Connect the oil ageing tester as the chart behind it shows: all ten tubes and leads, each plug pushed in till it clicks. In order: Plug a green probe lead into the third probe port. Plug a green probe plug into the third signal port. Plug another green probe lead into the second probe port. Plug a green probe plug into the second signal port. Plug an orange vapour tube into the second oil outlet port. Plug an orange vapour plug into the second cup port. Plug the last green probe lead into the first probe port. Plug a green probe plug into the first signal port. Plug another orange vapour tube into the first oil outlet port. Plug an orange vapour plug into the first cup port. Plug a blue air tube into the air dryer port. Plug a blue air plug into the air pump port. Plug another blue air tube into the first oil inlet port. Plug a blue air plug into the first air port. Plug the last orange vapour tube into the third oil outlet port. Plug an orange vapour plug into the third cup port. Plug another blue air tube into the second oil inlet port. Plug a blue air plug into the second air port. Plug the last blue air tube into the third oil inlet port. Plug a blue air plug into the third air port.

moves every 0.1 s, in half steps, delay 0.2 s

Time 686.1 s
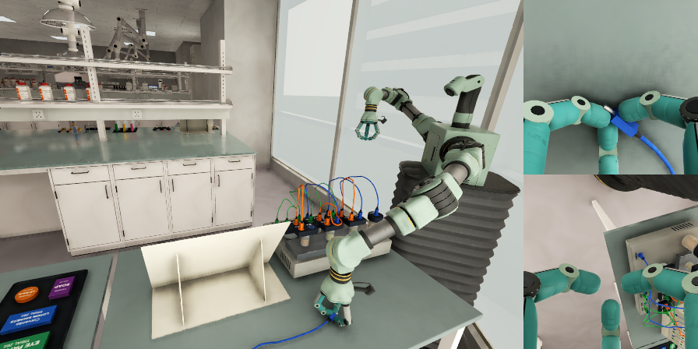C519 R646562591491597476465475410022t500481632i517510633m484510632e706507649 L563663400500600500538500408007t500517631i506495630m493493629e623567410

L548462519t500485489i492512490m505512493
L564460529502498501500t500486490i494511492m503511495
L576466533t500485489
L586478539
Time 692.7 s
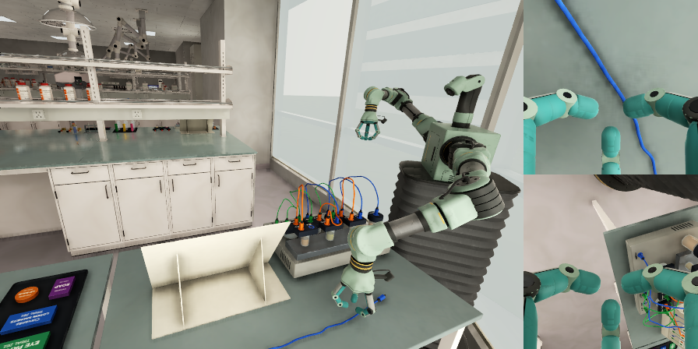C519 R646562591491597476465475410022t500481632i517510633m484510632e707507649 L578657401500600500552500414026t500521633i518489632m482490632e636559397

L503516502
L503506502
hold
hold
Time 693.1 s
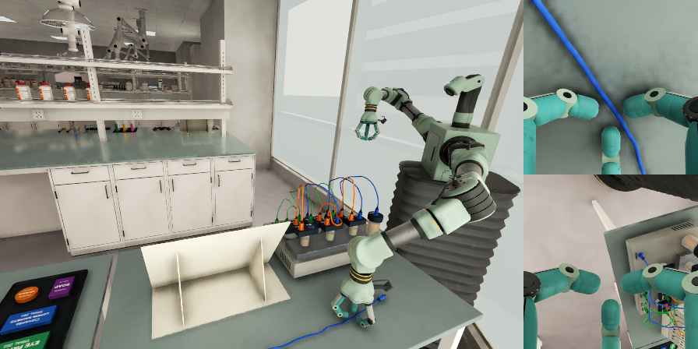C519 R646562591491597476465475410022t500481632i517510633m484510632e707507649 L578662400500600500552500415026t500521632i518489632m482490632e635561398

hold
Lt500496500i497502500m503502500
L502502501m504502500
Lt500496500i496502500
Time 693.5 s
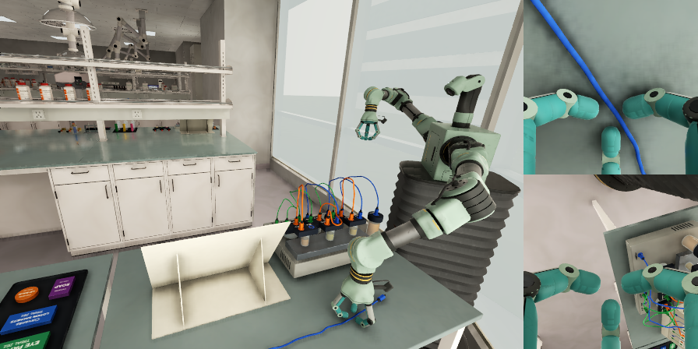C519 R646562591491597476465475410022t500481632i517510633m484510632e706507649 L578663400499600500552500415022t500519632i516490632m483491632e635561398

Lt500497501i497502501m504502501
Lt500497501i497502501
Lt500497501i497502501m504502501
Lt500497501i496502501m504502501
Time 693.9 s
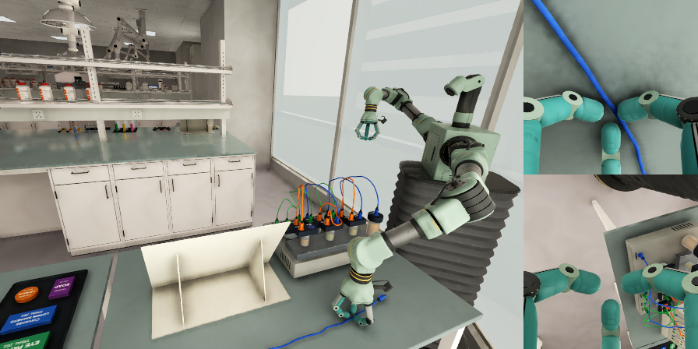C519 R646562591491597476465474410022t500481632i517510633m484510632e706507649 L578663400499600500552500415014t500515632i513492632m487493632e635561398

Lt500496500i496502500m504502500
Lt500496500i496502500m504502500
Lt500496500i496502500m504502500
Lt500496501i496502501
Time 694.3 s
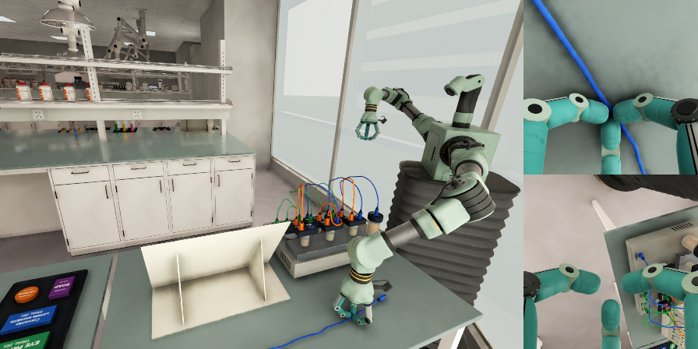C519 R646562591491597476465475410022t500481632i517510633m484510632e706507649 L578663400499600500552500415004t500510632i509495632m492495632e635561398

Lt500495500i496503500m504503500
Lt500496497i495503496m505503496
Lt500489492i486508488m514508488
Lt500484486i479512479m521512479
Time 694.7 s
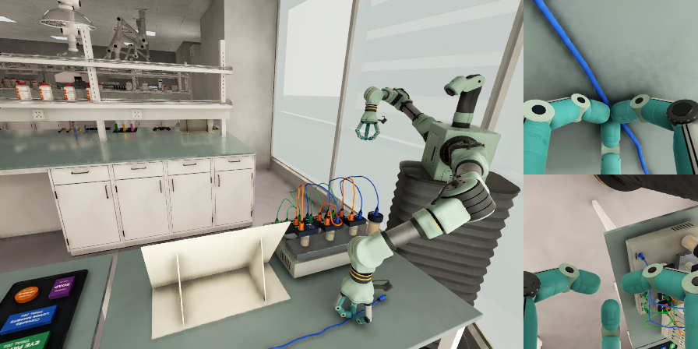C519 R646562591491597476465474410022t500481632i517510633m484510632e706507649 L578662400499600500552500415003t500509634i508495634m492495634e635561398

Lt500483486i478513478m523513478
hold
Li479512479
L506498499
L506490499
L506472499
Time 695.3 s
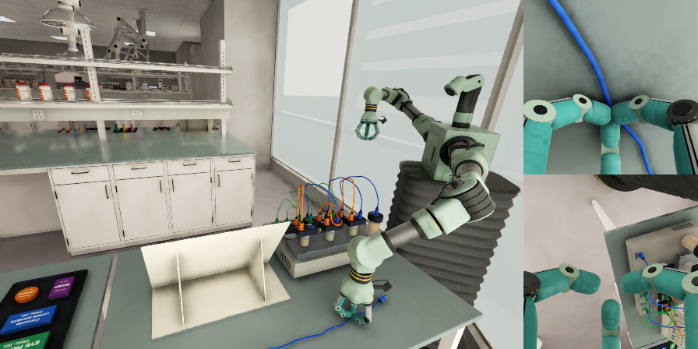C519 R646562591491597476465474410022t500481632i517510633m484510632e706507649 L578662400499600500552500415001t500508632i507496632m493495632e635561398

L504448501t500483486
L502418501
L503394502500502500500
L503374502500508500500
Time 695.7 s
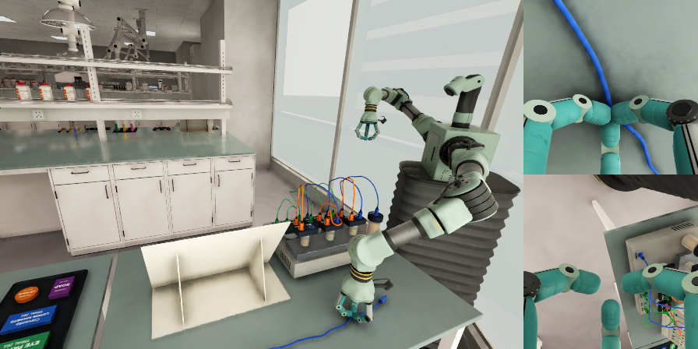C519 R646562591491597476465475410022t500481632i517510633m484510632e707507649 L578658400499600500552500415000t500508633i507496632m493495633e638559396

L503362502500516500500
L502356501500528500500
L503354500500538500500
L502352501500546500500
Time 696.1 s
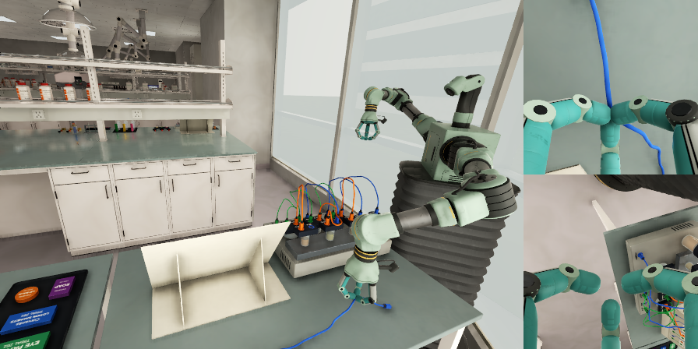C519 R646562591491597476465475410022t500481632i517510633m484510632e707507649 L578639400499600500548500412000t500508633i507496632m493495633e645554391

L502352501500548497500
L502350501500550497500
L503350502498548499500
L503352502500548500500m522513478
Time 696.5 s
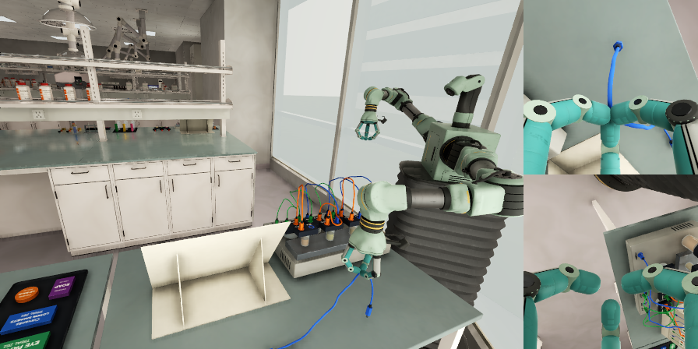C519 R646562591491597476465475410022t500481632i517510633m484510632e706507649 L578613400499600500522500402000t500508633i507495632m493495633e648552390

L503354502500548500500
L503364502501544498500
L503378502501534498500
L503404502498524499500
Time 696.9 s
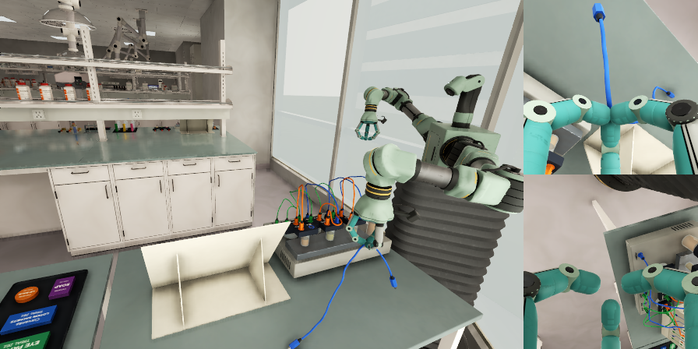C519 R646562591491597476465475410022t500481632i517510633m484510632e706507649 L578592400499600500499500400000t500507633i507495633m493496633e646549391

L503434502
L503462502
hold
hold
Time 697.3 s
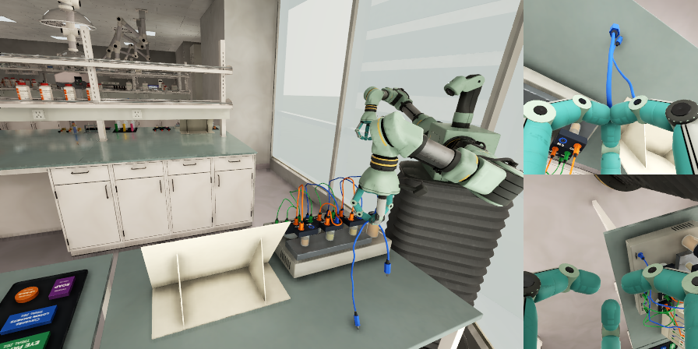C519 R646562591491597476465475410022t500481632i517510633m484510632e706507649 L578578400499600500486500401000t500507633i507495633m492496633e643545393

L504494501500500500500
hold
hold
hold
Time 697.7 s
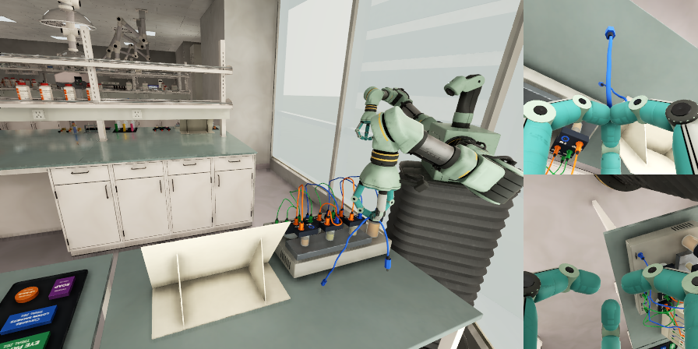C519 R646562591491597476465475410022t500481632i517510633m484510632e707507649 L578577400500600500485500401000t500507633i507495633m492496633e643545393

L503496502
hold
hold
hold
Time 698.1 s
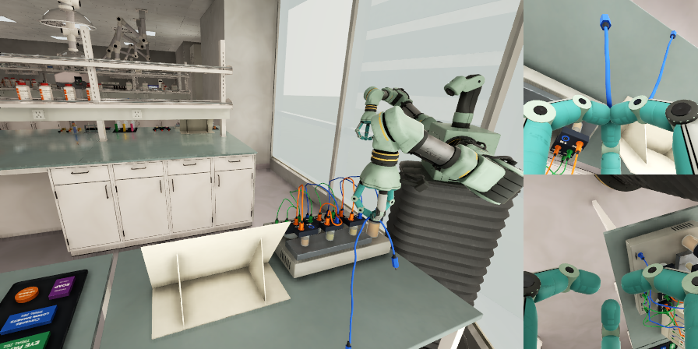C519 R646562591491597476465475410022t500481632i517510633m484510632e707507649 L578577400500600500485500401000t500507633i507495633m492496633e643545393

hold
hold
hold
hold
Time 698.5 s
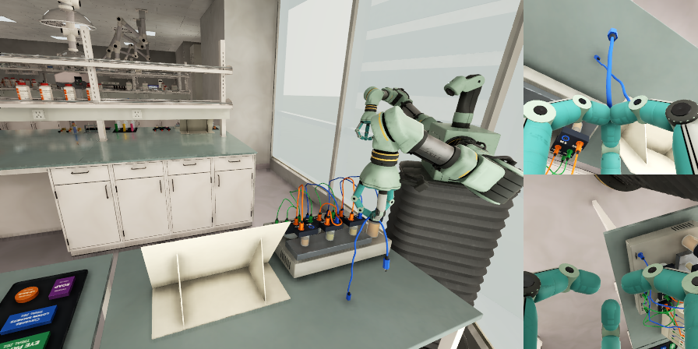C519 R646562591491597476465475410022t500481632i517510633m484510632e707507649 L578577400500600500485500401000t500507633i507495633m492496633e643545393

hold
hold
hold
hold
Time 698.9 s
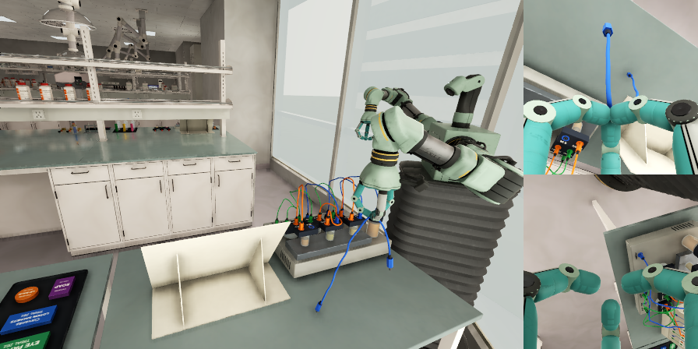C519 R646562591491597476465475410022t500481632i517510633m484510632e707507649 L578577400500600500485500401000t500507633i507495633m492496633e643545393

hold
hold
hold
hold
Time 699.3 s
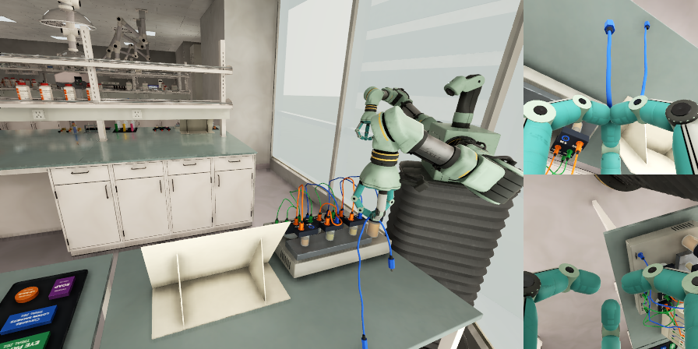C519 R646562591491597476465475410022t500481632i517510633m484510632e707507649 L578577400500600500485500401000t500507633i507495633m492496633e643545393

R497494490496500502500t500491500i507504500m493504500 L505482504
R488488476493498502500m492504500 L507468508
R471478450485496506500 L509456517503500500500
R456468426480494507500i503502500m497502500 L512452524e494476508
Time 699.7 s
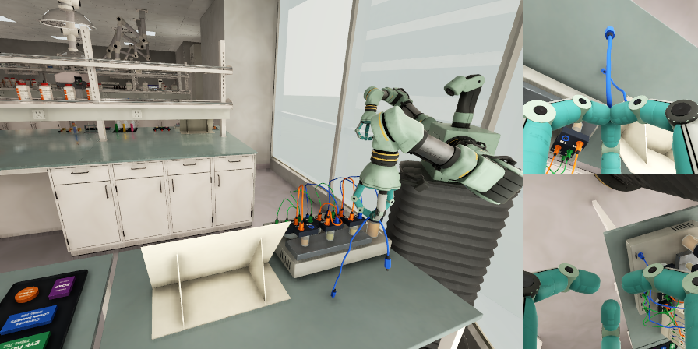C519 R646562590491596475465474410030t500476632i520511633m481511632e706507649 L578576400500600500485500401000t500507633i507495633m492496633e642545393

R449464413475494509500 L514440534504502498500e495462509
R447462409473494509500 L518424539504502498500e493446512
R450464411473494509500 L520408546506502499500e499428514
R450464414474492510500 L527394554506502499500e504412518
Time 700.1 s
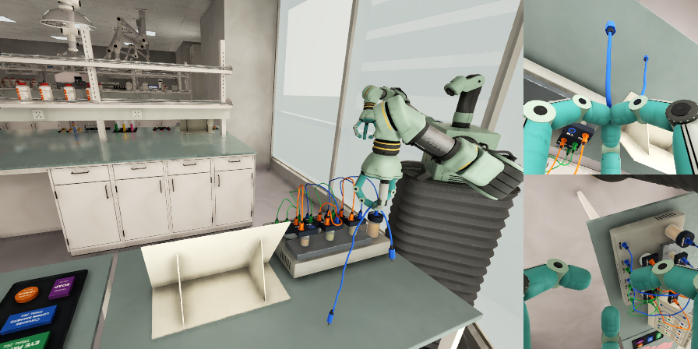C519 R637557577488592464469462413040t500472632i524514633m476514632e697506646 L579567405500600502485502401000t500507633i507495633m492496633e642540394

R454464419475494509500 L531384562507502498500e507402523
R463470434480494507500 L537380574508502499500e509398527
R474478452485496506500 L541382585510502497500e508402532
R485486473 L544390597512504497500e509410535
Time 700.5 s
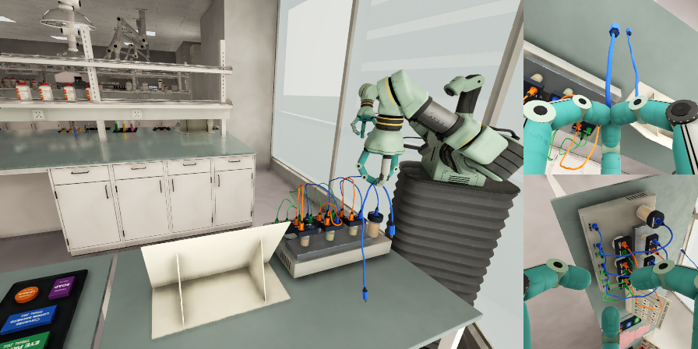C519 R630552564486587453474450417040t500472632i524514633m476514632e688507641 L583552413501600505484505402000t500507633i507495633m492496633e643525397

R496492489495500504500 L547396607512504497500e505420536
L549402613512504497500e501428538
L552406616512504497500e497436540
L551406617514504495500e496438545
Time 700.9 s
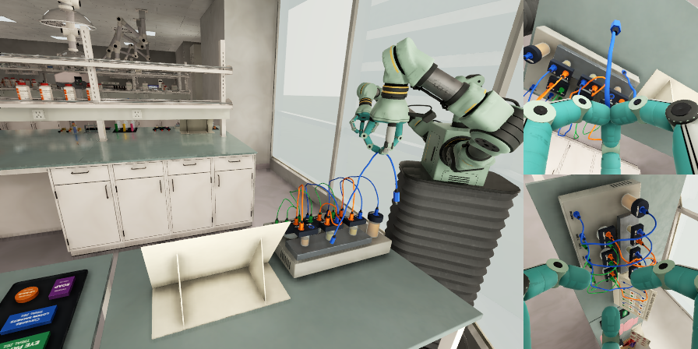C519 R627550559485584448476446419040t500472632i524514633m476514632e686507640 L589535428502599511482512402000t500507632i507495633m492496633e644512402

L549408616515504497500e491442548
L549408616515506497500e490444553
L549410616515506497500e487446556
L549410616514504495500
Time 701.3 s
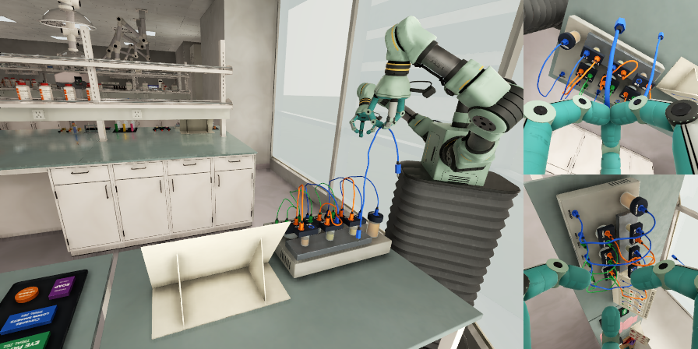C519 R627550559484584448476445420040t500472632i524514633m476514632e686508640 L596521447504598518480519404000t500507632i507495633m492496633e644502409

L549408616514504495500
L551408617512504497500
L551408617514504498500e487446573
L551410617514504498500e491446577
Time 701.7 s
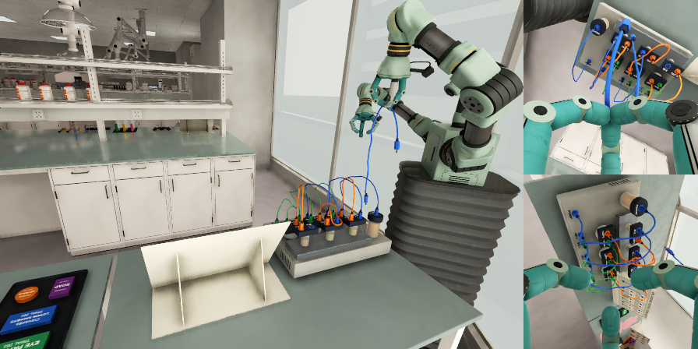C519 R627550559484584448476445420040t500472632i524514633m476514632e686508640 L604506466507597525478526406000t500507632i507495633m492496633e642493419

L549412616515504497500
L551422615514504498500
L551436615512504497500
L549454616511504499500
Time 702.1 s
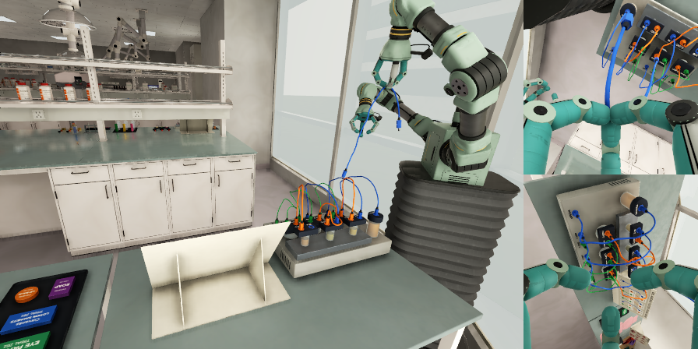C519 R627550559484584448476445420040t500472632i524514633m476514632e686507640 L612491487509594533476534409000t500507632i507495633m492496633e641484431

L549466616510504497500
L549476616510504497500
L549482616
L551488615507502498500
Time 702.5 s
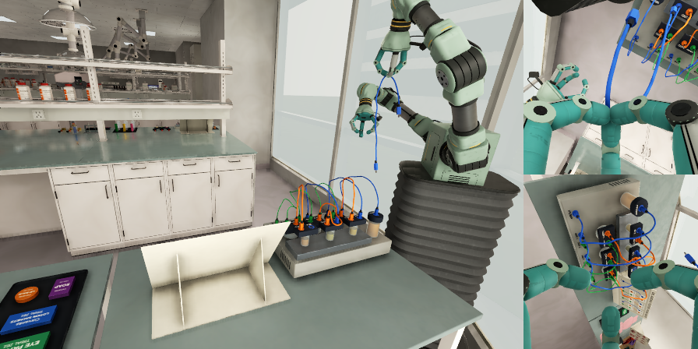C519 R627550559484584448476445420040t500472632i524514633m476514632e686507640 L619485504511592537475538411000t500507632i507495633m492496633e637482443

L550494612
L547496607506500499500
L543498599
L539498588
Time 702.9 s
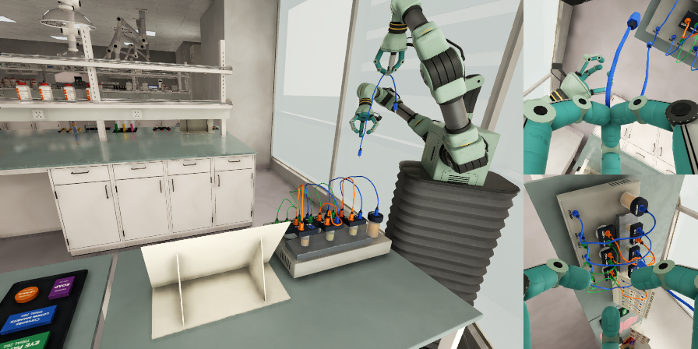C519 R627550559484584448476445420040t500472632i524514633m476514632e686507640 L626483522512591539474541412000t500507632i507495633m492496633e633481455

L536498578
L532498567
L527498556
L521498544
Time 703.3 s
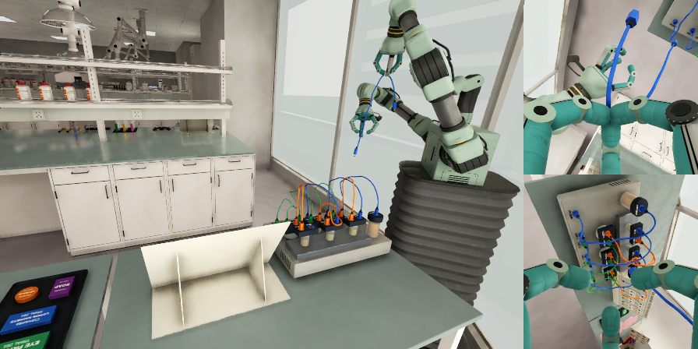C519 R627550560484584448476445420040t500472632i524514633m476514632e686507640 L632483538512591540475542413000t500507632i507495633m492496633e632480466

L517498533
L513498523
L509498515
hold
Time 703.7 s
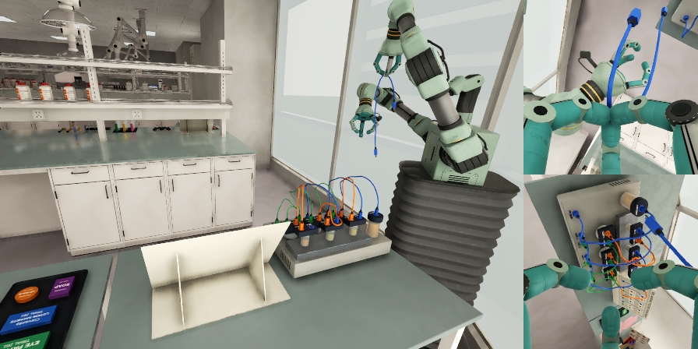C519 R627550560484584448476445420040t500472632i524514633m476514632e686507640 L635483545512591541475542413000t500507632i507495633m492496633e633479471

hold
hold
hold
hold
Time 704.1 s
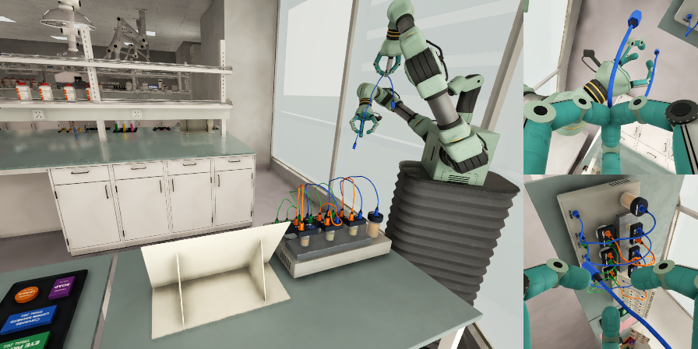C519 R627550560484584448476445420040t500472632i524514633m476514632e686507640 L636483546512591541475542413000t500507632i506495633m492496633e633479472

hold
L504498495
hold
hold
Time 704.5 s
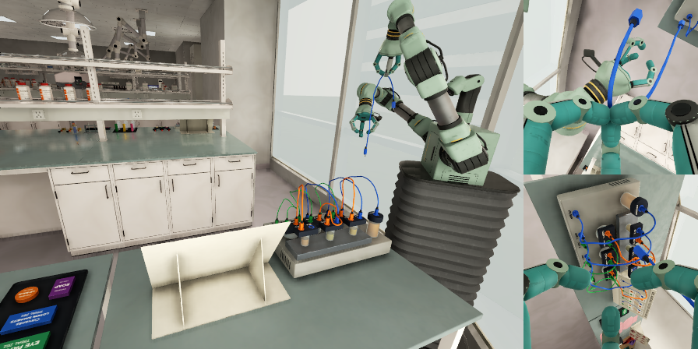C519 R627550560484584448476445420040t500472632i524514633m476514632e686507640 L636483546512591541475542413000t500507632i506495633m492496633e633479472

hold
hold
hold
hold
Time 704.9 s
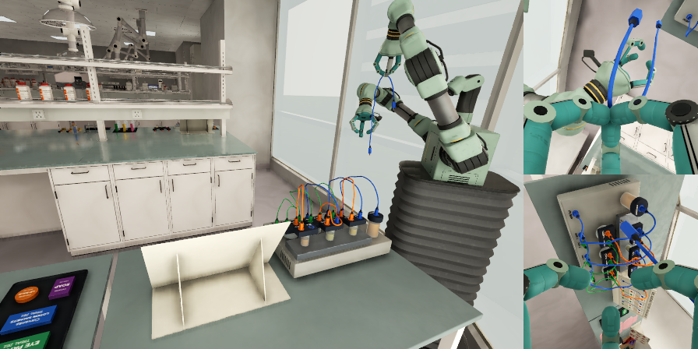C519 R627550560484584448476445420040t500472632i524514633m476514632e686507640 L636483546512591541475542413000t500507632i506495633m492496633e633479472

hold
hold
hold
hold
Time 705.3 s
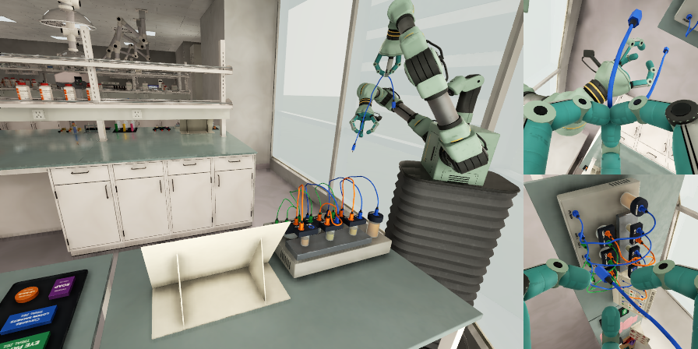C519 R627550560484584448476445420040t500472632i524514633m476514632e686507640 L636483546512591541475542413000t500507632i506495633m492496633e633479472

hold
hold
hold
hold
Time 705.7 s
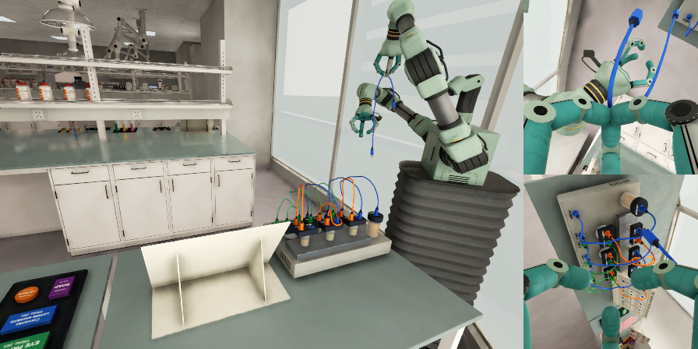C519 R627550560484584448476445420040t500472632i524514633m476514632e686507640 L636483546512591541475542413000t500507632i506495633m492496633e633479472

hold
hold
hold
hold
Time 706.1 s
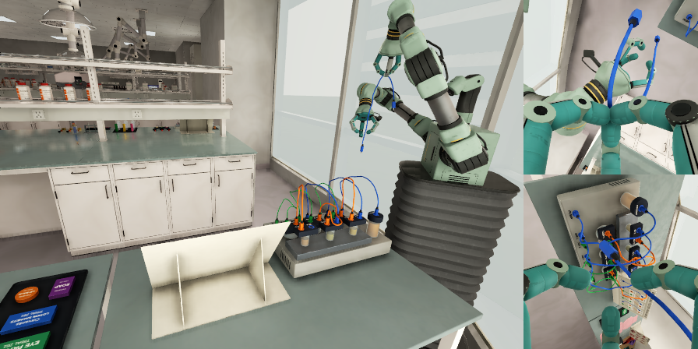C519 R627550560484584448476445420040t500472632i524514633m476514632e686507640 L636483546512591541475542413000t500507632i506495633m492496633e633479472

hold
hold
hold
hold
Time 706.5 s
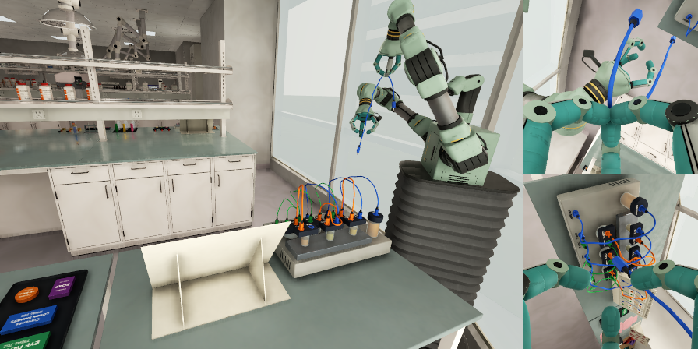C519 R627550560484584448476445420040t500472632i524514633m476514632e686507640 L636483546512591541475542413000t500507632i506495633m492496633e633479472

hold
hold
hold
hold
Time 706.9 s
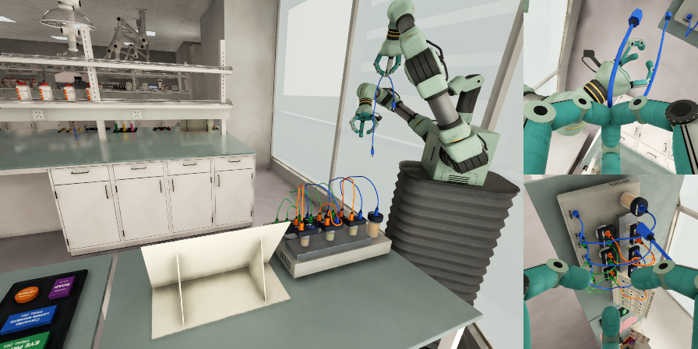C519 R627550560484584448476445420040t500472632i524514633m476514632e686507640 L636483546512591541475542413000t500507632i506495633m492496633e633479472

hold
hold
hold
hold
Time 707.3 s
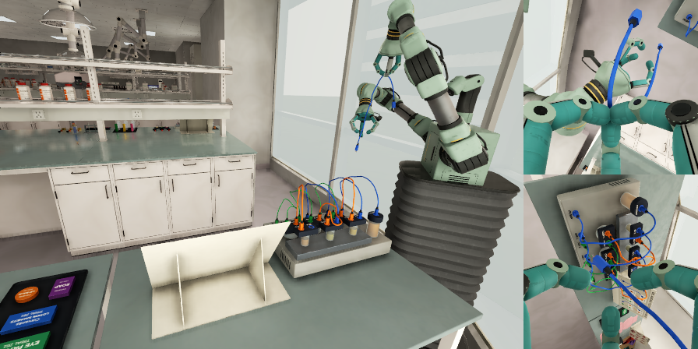C519 R627550560484584448476445420040t500472632i524514633m476514632e686507640 L636483546512591541475542413000t500507632i506495633m492496633e633479472

hold
hold
hold
hold
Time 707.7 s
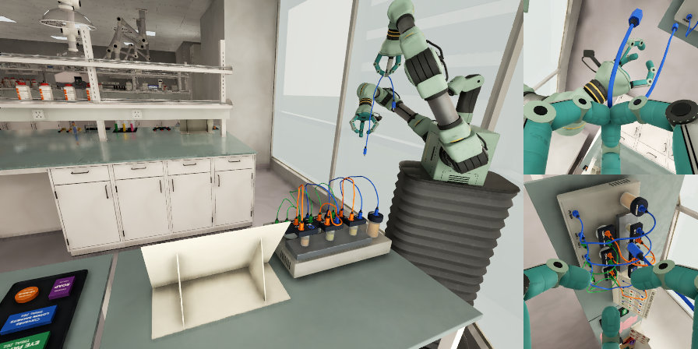C519 R627550560484584448476445420040t500472632i524514633m476514632e686507640 L636483546512591541475542413000t500507632i506495633m492496633e633479472

hold
hold
hold
hold
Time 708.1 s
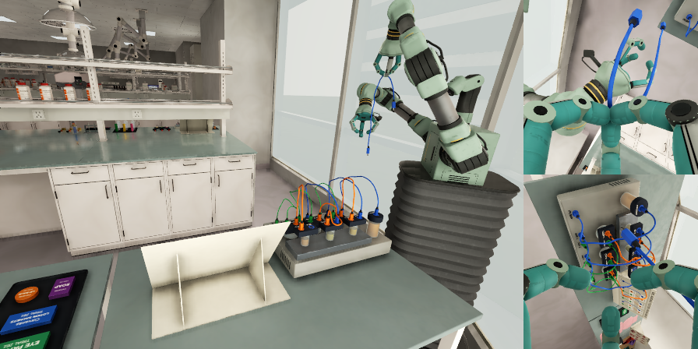C519 R627550560484584448476445420040t500472632i524514633m476514632e686507640 L636483546512591541475542413000t500507632i506495633m492496633e633479472

hold
hold
hold
hold
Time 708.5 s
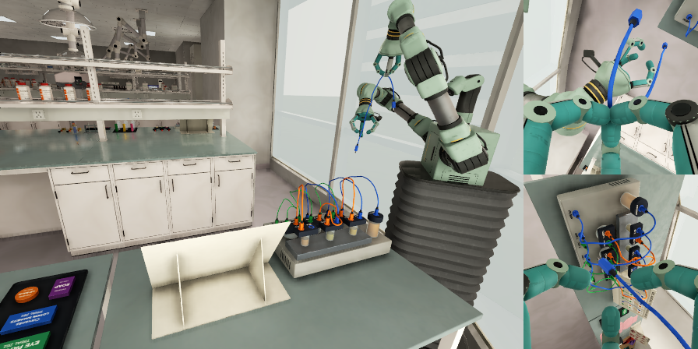C519 R627550560484584448476445420040t500472632i524514633m476514632e686507640 L636483546512591541475542413000t500507632i506495633m492496633e633479472

hold
hold
hold
hold
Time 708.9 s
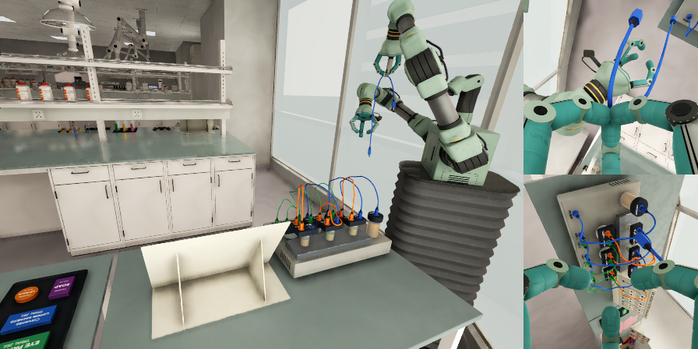C519 R627550560484584448476445420040t500472632i524514633m476514632e686507640 L636483546512591541475542413000t500507632i506495633m492496633e633479472

hold
hold
hold
hold
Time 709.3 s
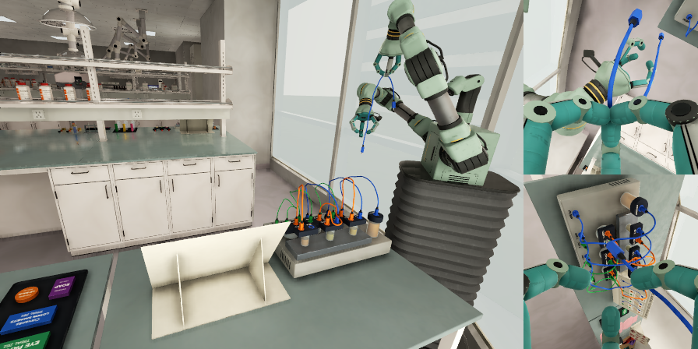C519 R627550560484584448476445420040t500472632i524514633m476514632e686507640 L636483546512591541475542413000t500507632i506495633m492496633e633479472

hold
hold
hold
hold
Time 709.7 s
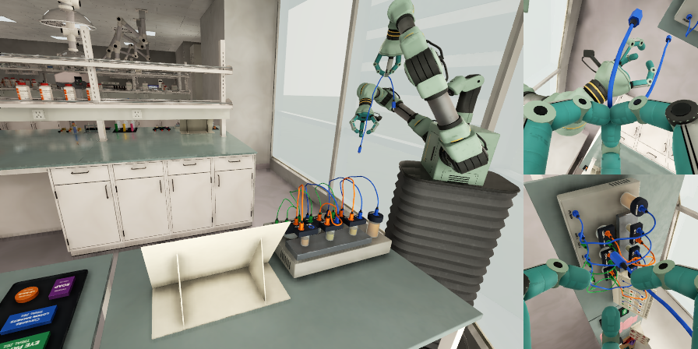C519 R627550560484584448476445420040t500472632i524514633m476514632e686507640 L636483546512591541475542413000t500507632i506495633m492496633e633479472

hold
hold
hold
hold
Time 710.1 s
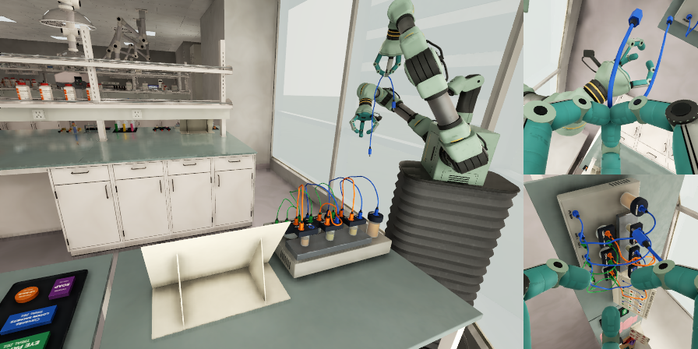C519 R627550560484584448476445420040t500472632i524514633m476514632e686507640 L636483546512591541475542413000t500507632i506495633m492496633e633479472

hold
hold
hold
hold
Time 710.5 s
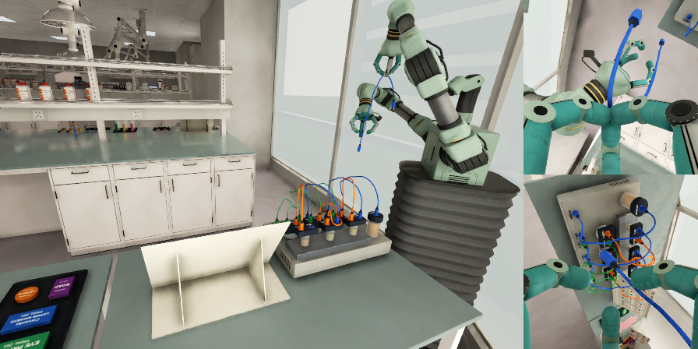C519 R627550560484584448476445420040t500472632i524514633m476514632e686507640 L636483546512591541475542413000t500507632i506495633m492496633e633479472

hold
hold
hold
hold
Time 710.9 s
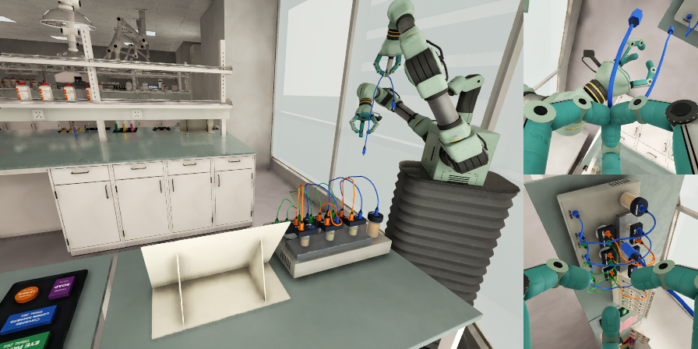C519 R627550560484584448476445420040t500472632i524514633m476514632e686507640 L636483546512591541475542413000t500507632i506495633m492496633e633479472

hold
hold
hold
hold
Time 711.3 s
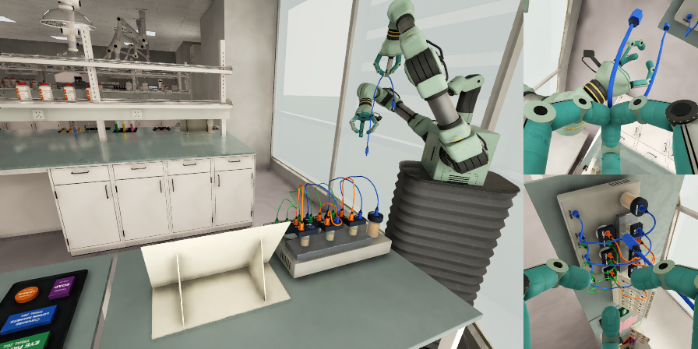C519 R627550560484584448476445420040t500472632i524514633m476514632e686507640 L636483546512591541475542413000t500507632i506495633m492496633e633479472

hold
hold
hold
hold
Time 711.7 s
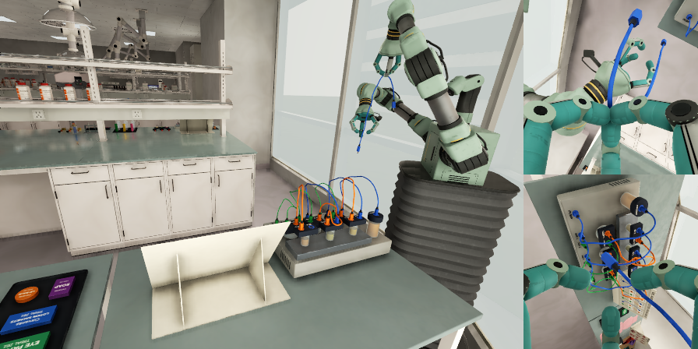C519 R627550560484584448476445420040t500472632i524514633m476514632e686507640 L636483546512591541475542413000t500507632i506495633m492496633e633479472

hold
hold
hold
hold
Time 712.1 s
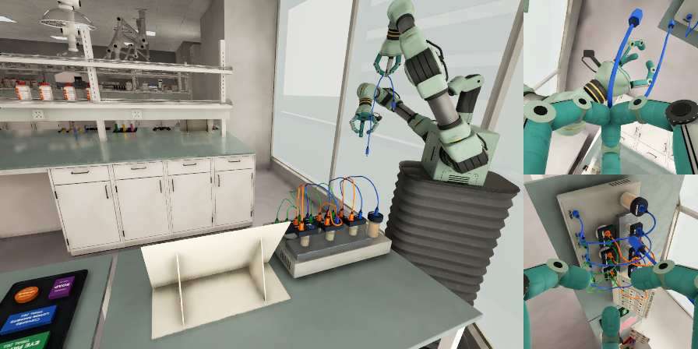C519 R627550560484584448476445420040t500472632i524514633m476514632e686507640 L636483546512591541475542413000t500507632i506495633m492496633e633479472

hold
hold
hold
hold
